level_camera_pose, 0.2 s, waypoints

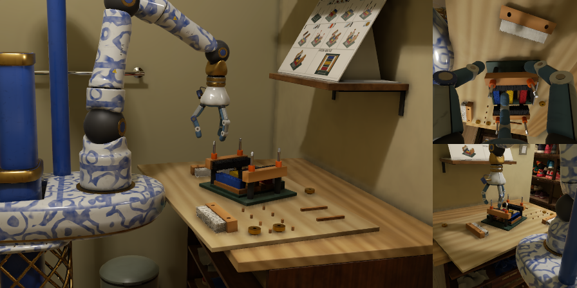R 0 278 1554, -1 100 0, 100 1 7, 74, tips 0 -46 147, 39 22 147, -39 22 147. Base. Camera 445, 0 20 98, 100 -3 0
R500569639499600500600501507074t500500500i500500500m500500500 B500500500

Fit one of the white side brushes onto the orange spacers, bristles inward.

R500573645499600500594501466094t500491500i509505500m491505500
